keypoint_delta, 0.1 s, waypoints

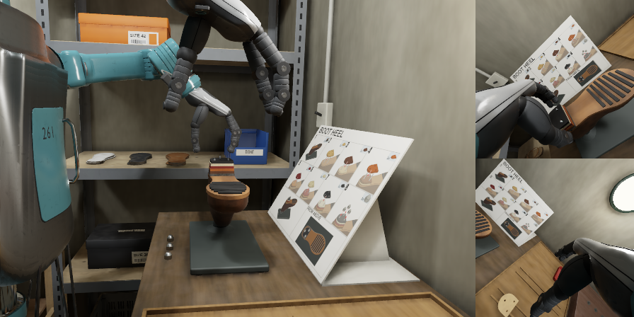R -16 -3 400, 0 100 0, 97 0 24, 96, tips 15 -12 123, 21 106 124, 4 106 125. L -52 96 803, 0 100 0, -98 0 -20, 64, tips 15 -7 124, 24 -86 125, 6 -86 125. Base. Camera 314, 0 15 99, 100 -2 0

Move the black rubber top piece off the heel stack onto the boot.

R501500500 L514503521505500500496500501t500499499i500500500m500500499 B500500500
